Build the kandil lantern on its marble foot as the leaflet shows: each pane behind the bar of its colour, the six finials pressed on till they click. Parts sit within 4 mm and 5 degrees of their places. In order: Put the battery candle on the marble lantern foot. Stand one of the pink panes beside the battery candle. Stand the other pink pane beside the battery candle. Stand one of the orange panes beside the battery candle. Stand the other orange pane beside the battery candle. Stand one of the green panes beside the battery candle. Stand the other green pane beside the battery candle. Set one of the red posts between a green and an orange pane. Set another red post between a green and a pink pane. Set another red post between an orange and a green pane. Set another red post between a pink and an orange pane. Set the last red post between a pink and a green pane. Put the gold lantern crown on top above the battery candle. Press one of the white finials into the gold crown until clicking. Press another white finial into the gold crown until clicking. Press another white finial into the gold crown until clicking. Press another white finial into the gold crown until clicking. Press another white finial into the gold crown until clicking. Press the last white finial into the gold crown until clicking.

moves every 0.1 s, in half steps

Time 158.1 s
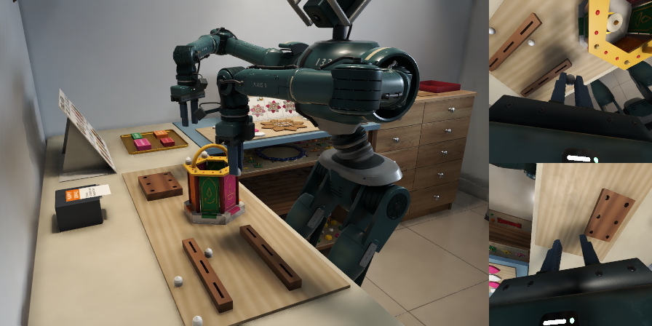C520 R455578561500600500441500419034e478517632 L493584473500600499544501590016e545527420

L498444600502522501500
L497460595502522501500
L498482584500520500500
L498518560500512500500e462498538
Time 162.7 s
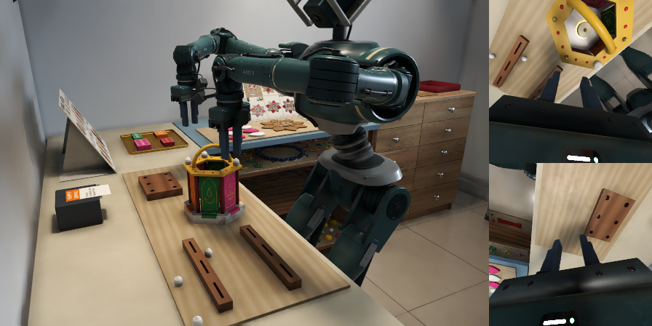C520 R455578561500600500441500419034e478517632 L490580480500600500559500581038e538525425

L484524392
L485526395
L483526394e543516471
L484526397e538508478
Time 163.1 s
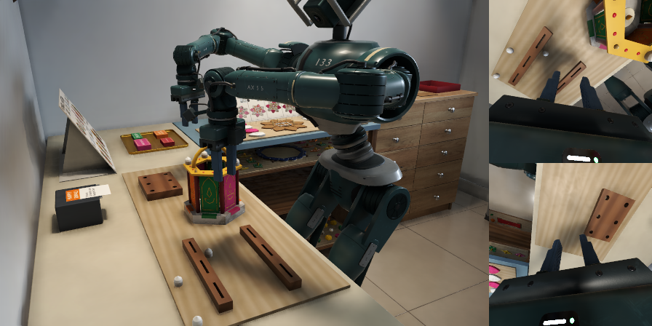C520 R455578561500600500441500419034e478517632 L487585458500600500559500581038e549530417

L483526394
L483526394
L484526397
L485526395
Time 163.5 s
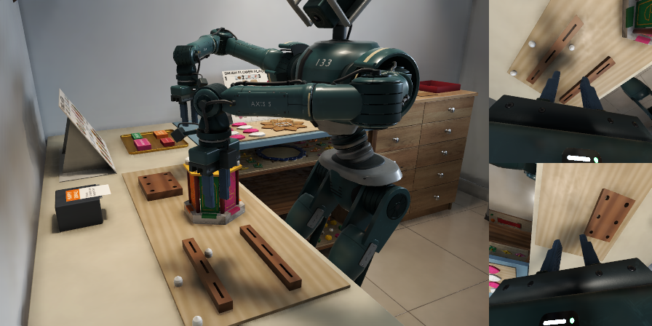C520 R455578561500600500441500419034e478517632 L484591435500600500559500581038e555533414

L483526394
L484526397
L484526397e495506502
L483526394
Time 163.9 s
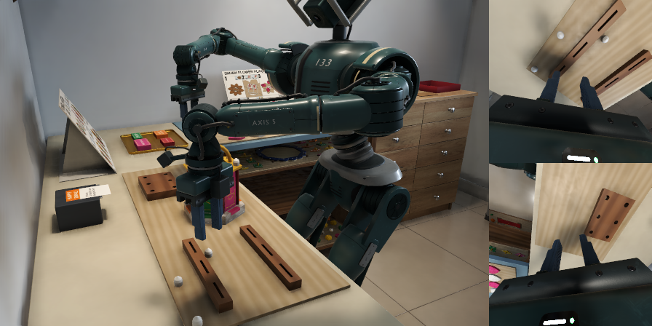C520 R455578561500600500441500419034e478517632 L480596413500600500559500581038e555536413

L482526396
L483536401
L483544405
L486562424
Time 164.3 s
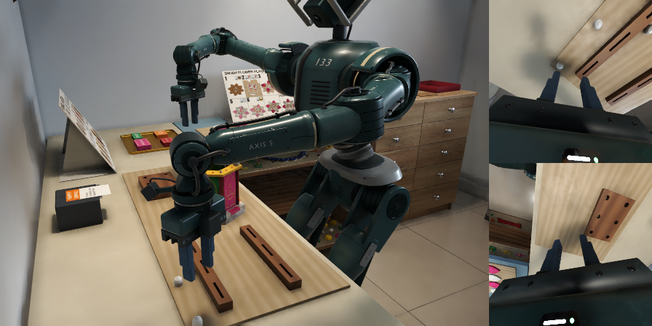C520 R455578561500600500441500419034e478517632 L478604392500600500559500581038e549540417

L490576448
L493570475
L497552492
L497528501
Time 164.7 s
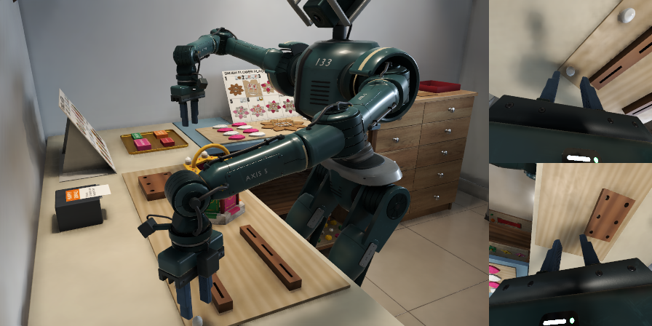C520 R455578561500600500441500419034e478517632 L477617387500600500559500581038e542548422

hold
hold
hold
L497516501500500500491
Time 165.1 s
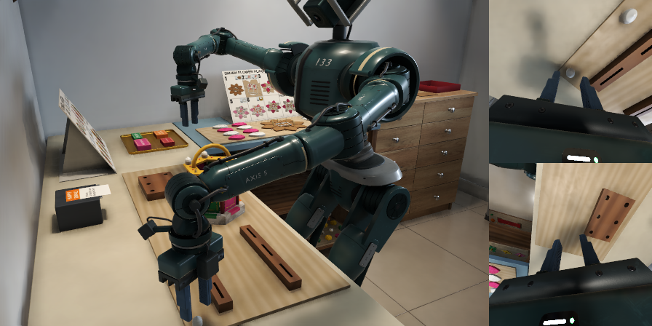C520 R455578561500600500441500419034e478517632 L477618387500600500559500581038e542549422

L497534501
L497538501
L497528501
L499516502
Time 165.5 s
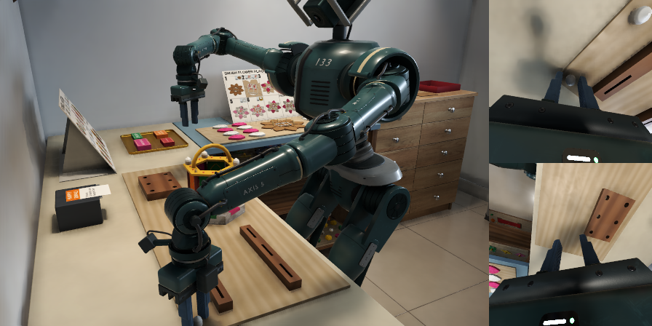C520 R455578561500600500441500419034e478517632 L476625388500600500559500581029e539552425

hold
hold
L500500500500500500471
hold
hold
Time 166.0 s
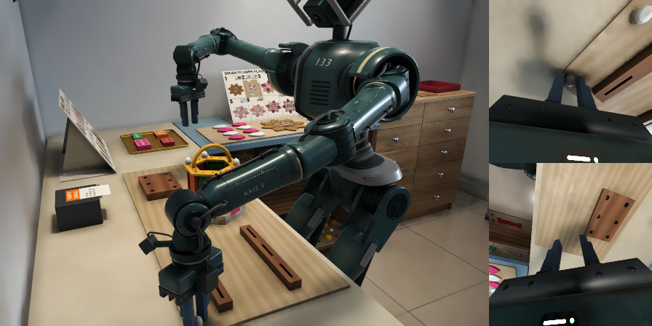C520 R455578561500600500441500419034e478517632 L476625388500600500559500581019e539553425

hold
L500500500
hold
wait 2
L500480500
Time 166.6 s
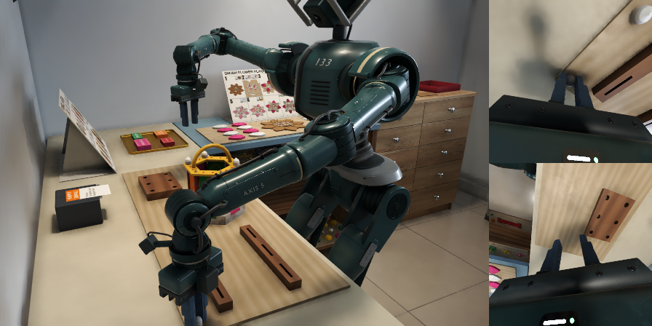C520 R455578561500600500441500419034e478517632 L476625388500600500559500581017e539553425

L500458504500502500500
L497432521500506500500e527452473
L496420544500512500500
L495426570500520500500
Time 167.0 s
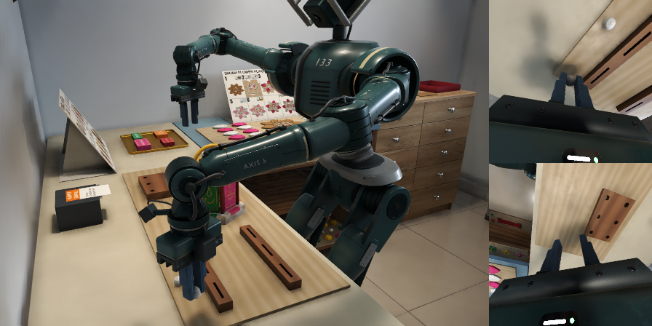C520 R455578561500600500441500419034e478517632 L475611394500600499564501577017e544545420

L492438586501526498500
L491448594501532498500
L490452601503536499500
L493458600502538501500
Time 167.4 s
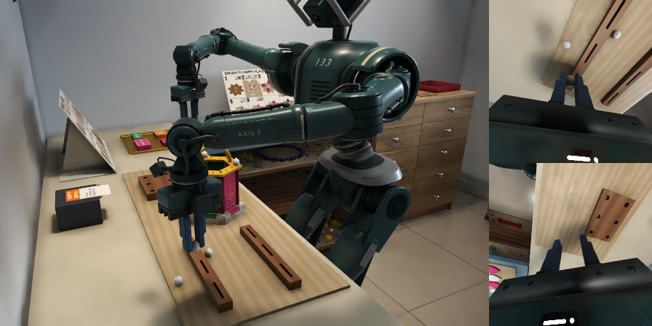C520 R455578561500600500441500419034e478517632 L474601411500600499578501563017e548539417

L491458599502538501500e491476505
L490460596501538498500e482474512
L490460596501538498500e478476514
L492462593500538500500
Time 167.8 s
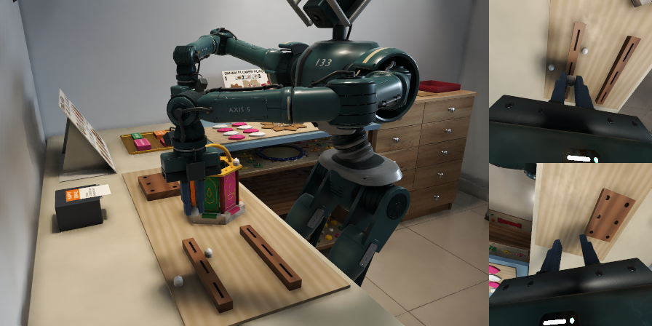C520 R455578561500600500441500419034e478517632 L472591434500600499593500536017e546534419

L492460593500538500500
L492460593500538500500
L491458594501538498500
L491460594501536498500e464474532
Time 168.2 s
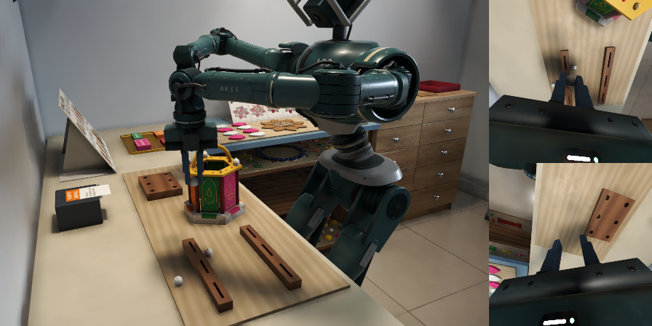C520 R455578561500600500441500419034e478517632 L470583454500600499600500509017e540530423

L491458599502536501500
L492458602500536500500
L491462599500534500500
L490478596500532500500
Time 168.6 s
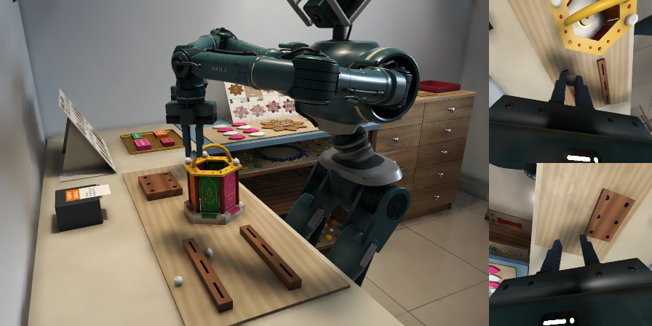C520 R455578561500600500441500419034e478517632 L468575475499600499599500483017e531525432

L491500584500530500500
L494532558502518501500e474510528
L497554531502506501500
L500554511
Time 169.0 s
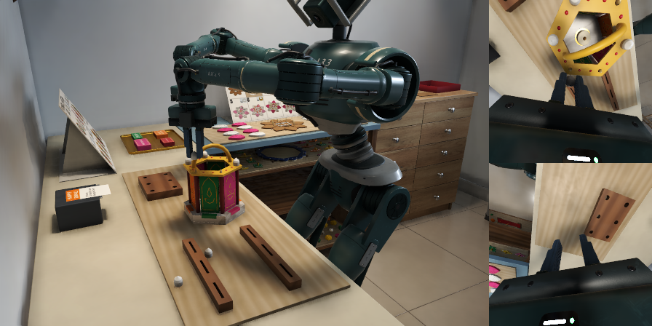C520 R455578561500600500441500419034e478517632 L467582486499600499596500472017e525527438

L501536503
L500518500
L500508500
hold
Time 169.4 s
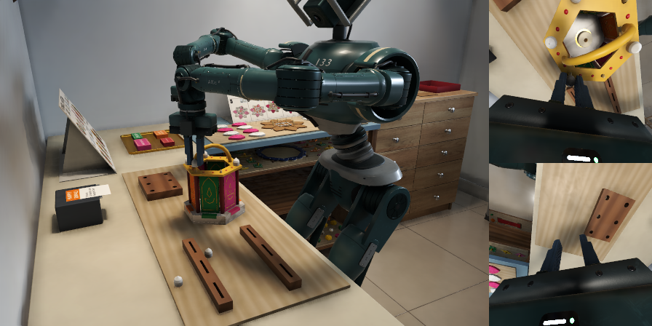C520 R455578561500600500441500419034e478517632 L467586486499600499596501472017e525530438

hold
hold
L500504500
L502506501
L502510501
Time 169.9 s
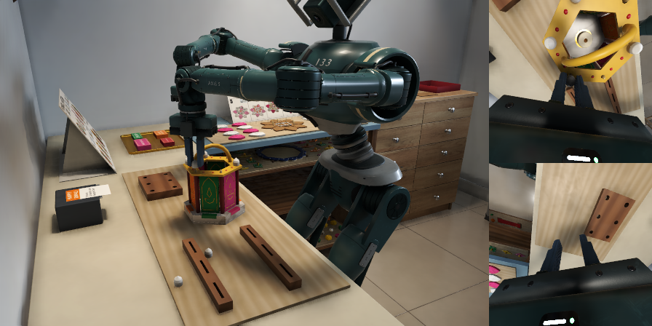C520 R455578561500600500441500419034e478517632 L467586486499600499596500472017e525530438

L500510500
L500512500
L500514500
L500516500
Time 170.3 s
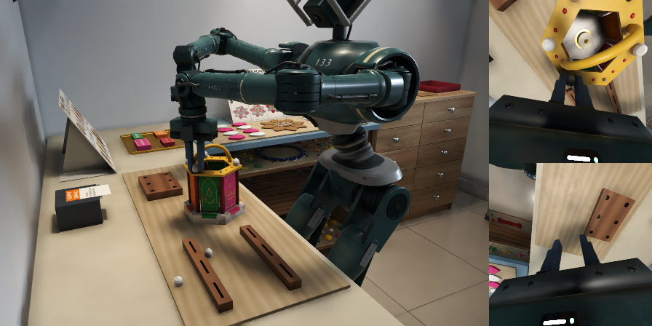C520 R455578561500600500441500419034e478517632 L467589486499600499596500472017e525532438

L500518500
L501518498
L501520498
hold
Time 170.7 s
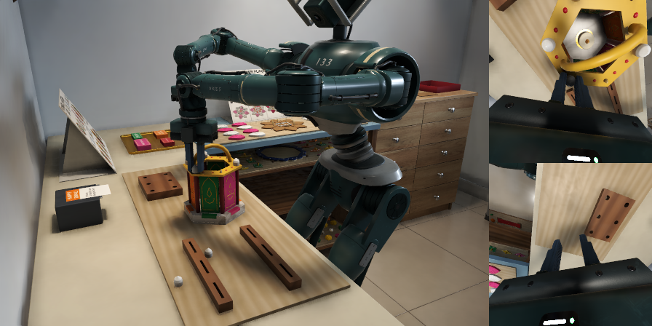C520 R455578561500600500441500419034e478517632 L467590486498600499596501472017e525532438

hold
hold
L503508499
L503500499
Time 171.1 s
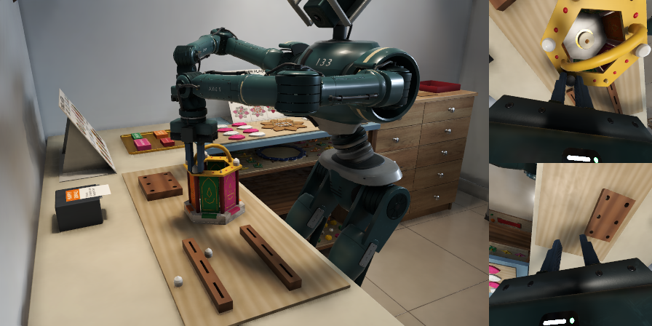C520 R455578561500600500441500419034e478517632 L467590486499600499596501472016e525532438

L501496498
L500492500
hold
hold
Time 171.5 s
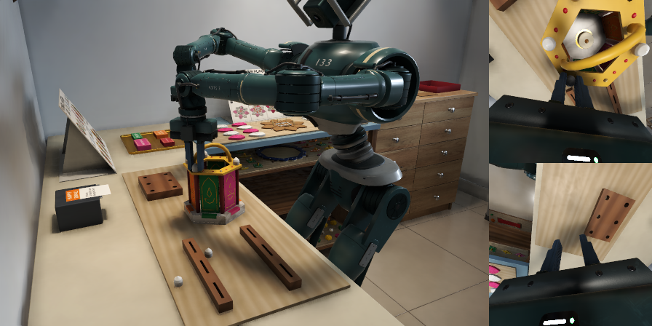C520 R455578561500600500441500419034e478517632 L467589486499600499596501472016e525532438

hold
L501502498
L502504501500500500510
L502504501
L500502500
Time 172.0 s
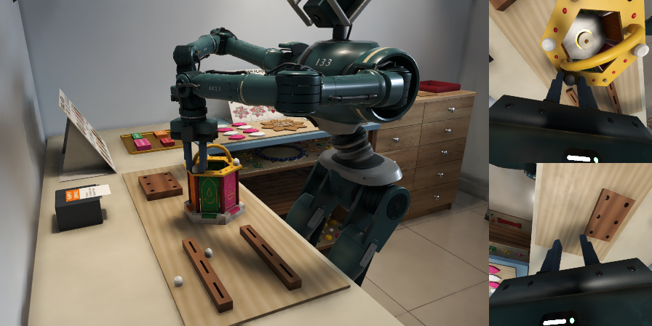C520 R455578561500600500441500419034e478517632 L467589486499600499596501472026e525532438

hold
L500498500501500498508
L501478498
L501458494e502474501
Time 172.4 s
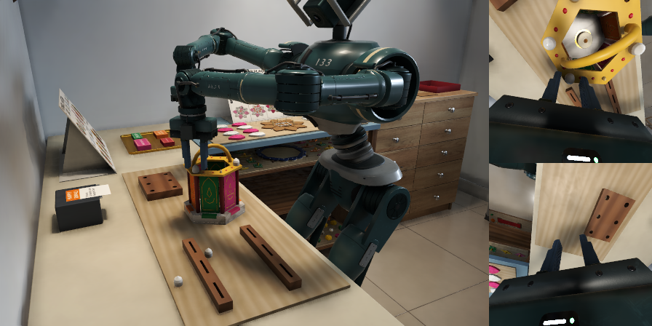C520 R455578561500600500441500419034e478517632 L467587486500600499596500472034e525532438

L499450473e515472487
L497460446500500500503e520478478
L495488417
L497518398
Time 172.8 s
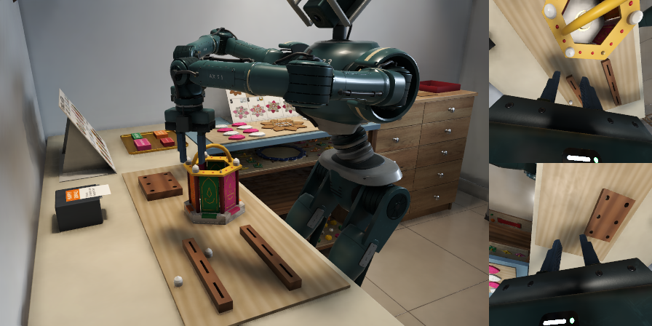C520 R455578561500600500441500419034e478517632 L467581473500600499596500473037e529528433

L498538392
L496544389
L496544391e531520470
L495544393e528516475
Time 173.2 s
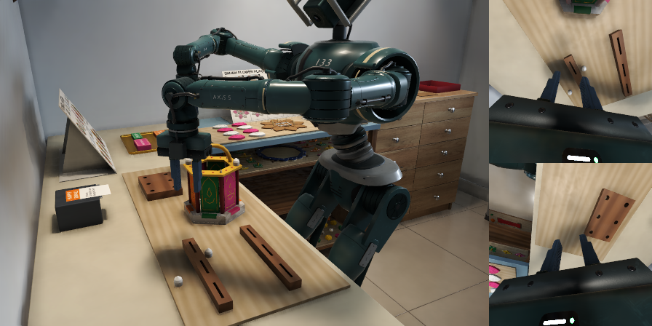C520 R455578561500600500441500419034e478517632 L466590450500600500596500472037e536533426

L495542393
L498546392
L497550394
L495558402
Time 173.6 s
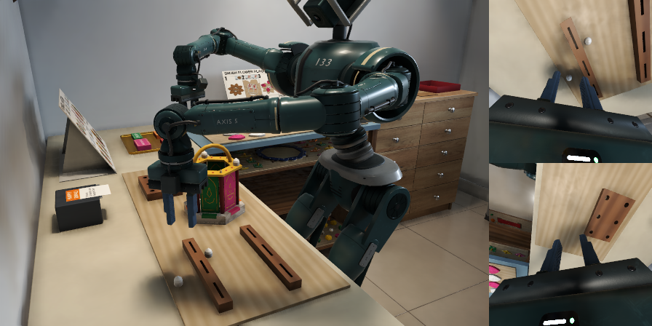C520 R455578561500600500441500419034e478517632 L465600427500600500596500473037e540538422

L497574422
L498586445
L498574471e489530510
L498554490
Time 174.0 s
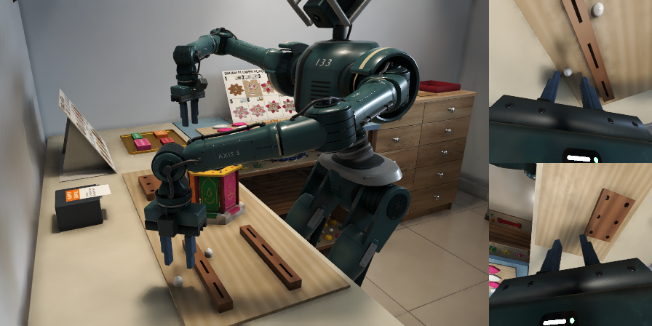C520 R455578561500600500441500419034e478517632 L465616417500600500596500473037e539546424

L498528499
hold
hold
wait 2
L496514498500500500491
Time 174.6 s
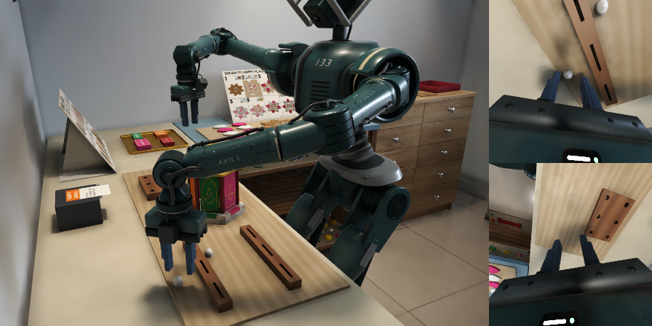C520 R455578561500600500441500419034e478517632 L465618417500600499596500473037e538547424

L493530497
L494534499
L496526498
L500514500
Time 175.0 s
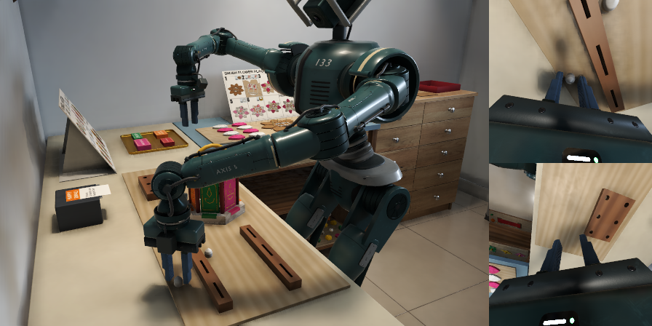C520 R455578561500600500441500419034e478517632 L464624417500600500596500473028e536551427

hold
hold
L500500500500500500472
hold
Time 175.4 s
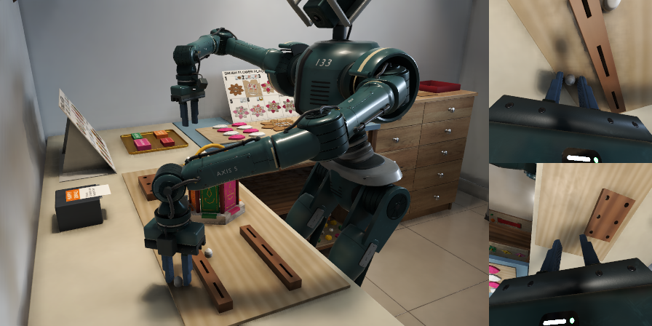C520 R455578561500600500441500419034e478517632 L464625417500600499596500472023e536551427

hold
hold
hold
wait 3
L500478500
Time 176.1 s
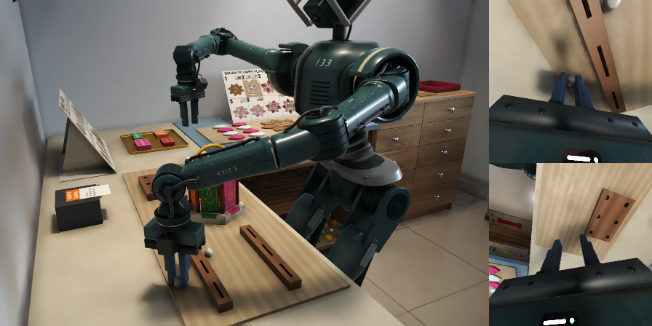C520 R455578561500600500441500419034e478517632 L464624417500600499596500472017e536551427

L500454504
L506426522500506500500
L513414545500512500500e524448476
L519414565500518500500e523450477
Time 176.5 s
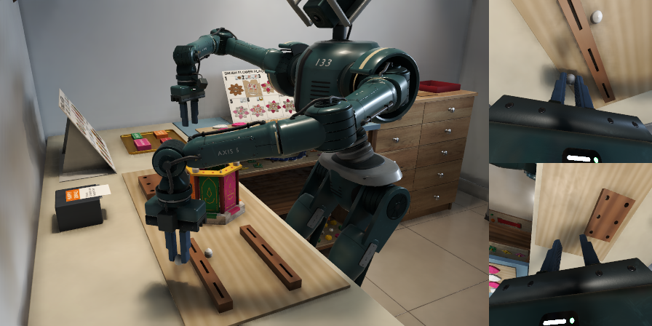C520 R455578561500600500441500419034e478517632 L465611421499600499595500469017e540544423

L525424581501522498500e523458482
L529434592501526498500
L530440596501530498500
L529440598501532498500
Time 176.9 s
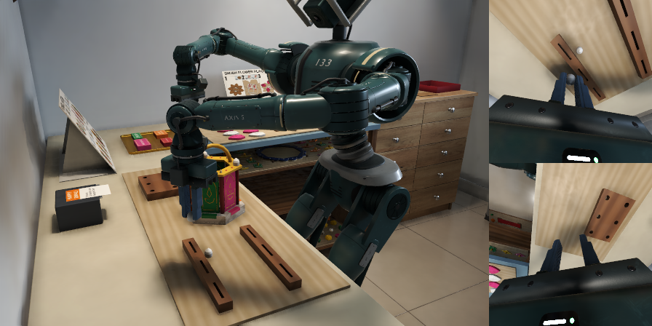C520 R455578561500600500441500419034e478517632 L471597439499600499588500452017e543536420

L529440598501534498500
L529440598501534498500
L529440598501532498500e488466512
L529440598502530501500e481466518
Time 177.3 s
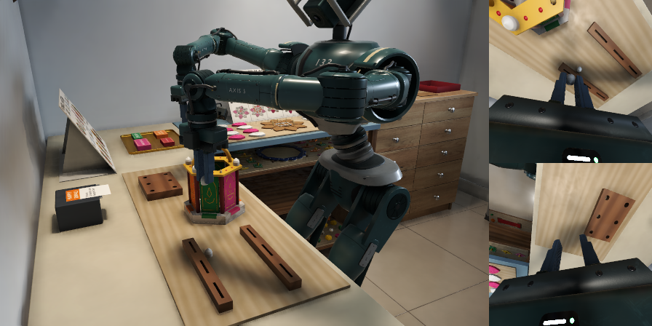C520 R455578561500600500441500419034e478517632 L477584460499600499574500433017e541530422

L529444598502530501500e477468523
L527460593501530498500
L525482583501526498500
L519518561501516498500
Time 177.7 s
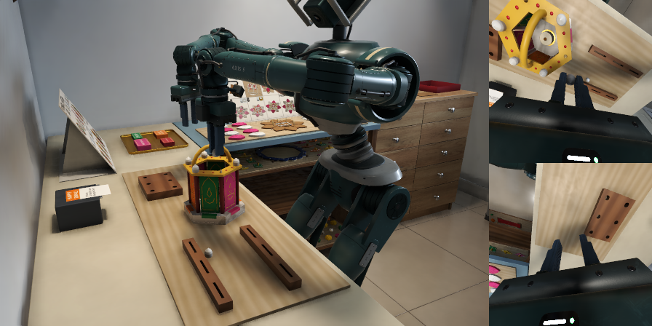C520 R455578561500600500441500419034e478517632 L482575479499600499558500418017e536525427

L511548533
L505552513
L500538504
L500520500
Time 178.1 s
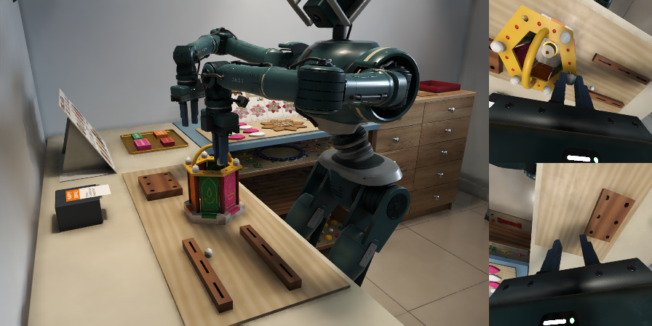C520 R455578561500600500441500419034e478517632 L484584484500600499556500417017e534530428

L498510499
hold
L500500500
hold
hold
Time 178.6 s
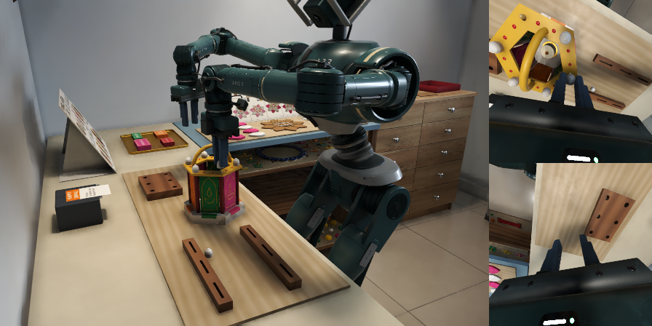C520 R455578561500600500441500419034e478517632 L484585484499600499556500417017e534530428

L500504500
L502508501
L502510501
L500510500
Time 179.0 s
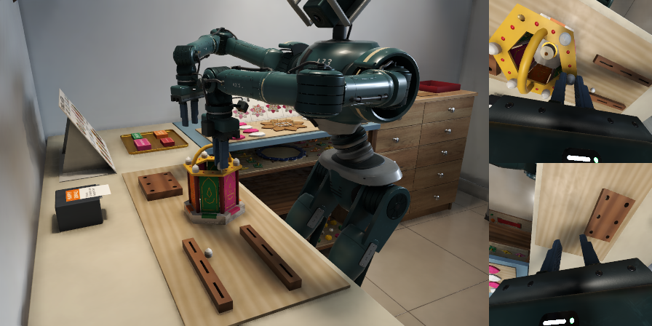C520 R455578561500600500441500419034e478517632 L484587484499600499556500417017e534531428

L500512500
L500514500e500500500
L500516500
L500516500
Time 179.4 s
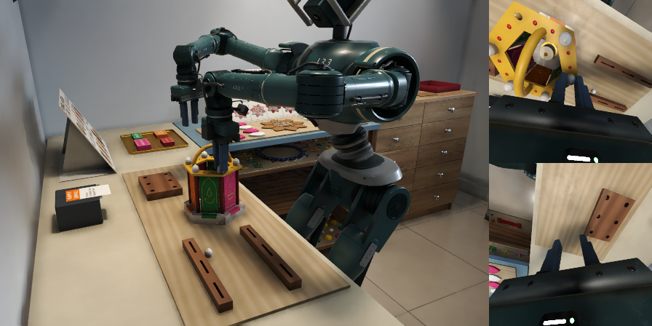C520 R455578561500600500441500419034e478517632 L484589484499600499556500417017e534531428

L503520499
L503524499
hold
hold
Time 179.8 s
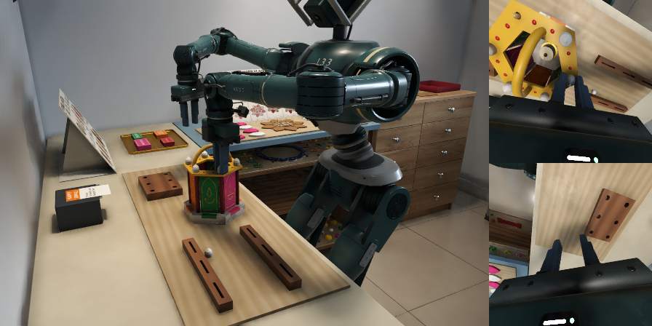C520 R455578561500600500441500419034e478517632 L484590484498600499556500417017e534532428

hold
L501508498
L501500498
L501496498
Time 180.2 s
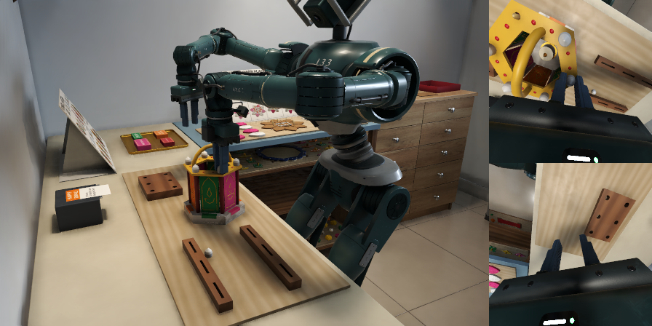C520 R455578561500600500441500419034e478517632 L484590484499600499556500417017e534532428

L503492499
hold
L500496500
hold
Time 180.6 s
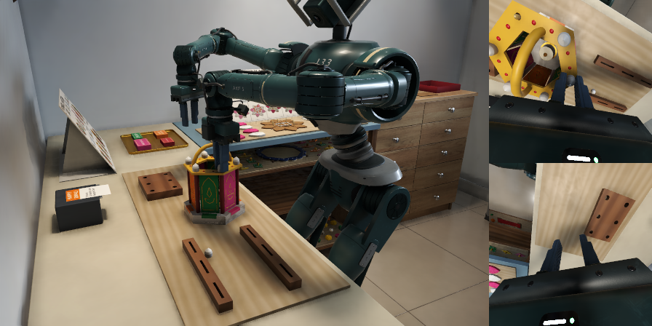C520 R455578561500600500441500419034e478517632 L484589484499600499556500417017e534532428

hold
L500502500
L500506500500500500510
hold
hold
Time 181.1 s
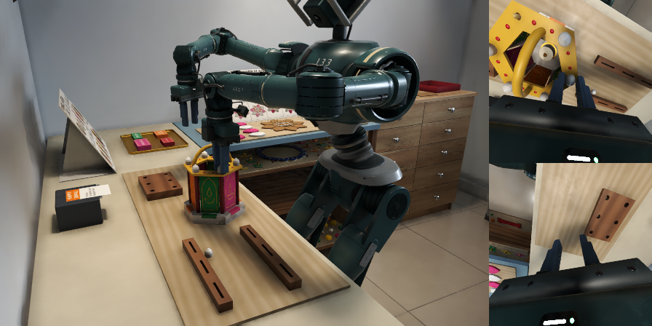C520 R455578561500600500441500419034e478517632 L484590484499600499556500417026e534532428

hold
L500496500500500500511
L500482500
L500464496
